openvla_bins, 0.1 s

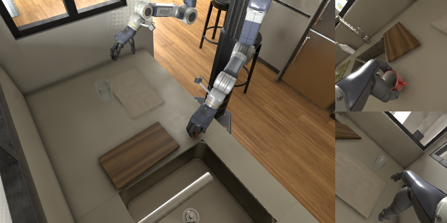R -220 -287 1126, -17 71 69, -71 39 -58, 96, tips 15 -12 123, 23 106 124, 6 106 125, -10 40 66, -21 40 60. L 123 73 956, -2 61 79, 69 -56 45, 47, tips 16 -14 125, 24 -76 126, 6 -77 125, -9 -40 62, -21 -40 56. Camera 1795, 2 -61 -79

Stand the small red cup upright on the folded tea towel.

128 128 128 128 128 128 255 128 128 128 128 128 128 128 128 128 128 128 128 128 128 128 128 127 126 128 128 128 87 128 128 128 128 128 128 128 128 128 127 128 126 128 128 128
